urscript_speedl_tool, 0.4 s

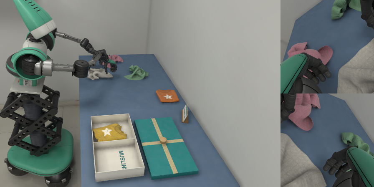R -195 933 1849, 0 100 0, 61 0 79, 39, tips 15 20 125, 21 74 126, 4 74 126, -12 74 121, -28 76 109. L -308 933 1982, -1 100 -1, -87 -1 -49, 38, tips 15 -20 124, 21 -73 125, 4 -73 125, -13 -74 122, -28 -76 109. Base. Camera 990, 4 52 85, 100 -7 0

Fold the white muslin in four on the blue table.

speedl(in_tool([0.009, 0.014, 0.076, 0.00, 0.00, 0.00]), a=5) # right
rq_move(151) # right
set_thumb([0.000, 0.000, 0.000]) # right
set_index([0.000, 0.000, 0.000]) # right
set_middle([0.000, 0.000, 0.000]) # right
set_ring([0.000, 0.000, 0.000]) # right
set_little([0.000, 0.000, 0.000]) # right
speedl(in_tool([0.014, -0.001, 0.074, 0.00, 0.00, 0.00]), a=5) # left
rq_move(154) # left
set_thumb([0.000, 0.000, 0.000]) # left
set_index([0.000, 0.000, 0.000]) # left
set_middle([0.000, 0.000, 0.000]) # left
set_ring([0.000, 0.000, 0.000]) # left
set_little([0.000, 0.000, 0.000]) # left
set_base([0.000, 0.000, 0.000])
